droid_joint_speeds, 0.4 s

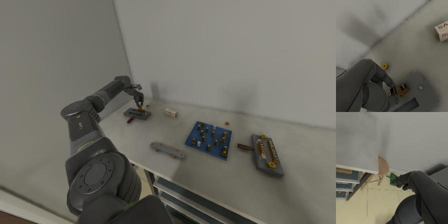R joints 5 80 46 130 -90 102 -147, 318 -387 242, 0 0 -100, 100 0 0, 96, tips 15 -12 123, 21 106 124, 4 106 125, -13 107 122, -28 104 102. L joints 100 100 -89 61 91 -66 -10, 289 784 84, -11 -7 -99, -85 -51 13, 2, tips 15 -35 124, 16 -58 126, 7 -45 62, -10 -42 56, -22 -41 51. Torso joints 246. Base. Head 56 32. Camera 82 75 502, 43 70 -57, 82 -57 -7

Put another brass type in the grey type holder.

[0.00, 0.00, 0.00, 0.00, 0.00, 0.00, 0.00, 0.00, 0.000, 0.000, 0.000, 0.000, 0.000, 0.000, 0.000, 0.000, 0.000, 0.000, 0.000, 0.000, 0.000, 0.000, 0.000, -0.03, -0.22, -0.04, -0.65, 0.22, 0.02, -0.43, 1.00, 0.000, 0.000, 0.000, 0.000, 0.000, 0.000, 0.000, 0.000, 0.000, 0.000, 0.000, 0.000, 0.000, 0.000, 0.000, 0.000, 0.000, 0.000, 0.000, 0.00, 0.00]
